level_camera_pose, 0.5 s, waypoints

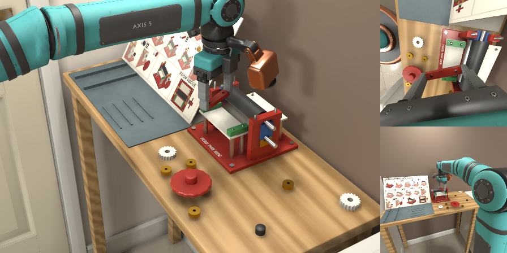R 58 685 1107, 0 100 -1, 62 0 78, 80. Base. Camera 837, 0 57 82, 100 0 0
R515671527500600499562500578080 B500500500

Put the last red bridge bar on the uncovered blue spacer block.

R521671556500600500586500551068 B500499500
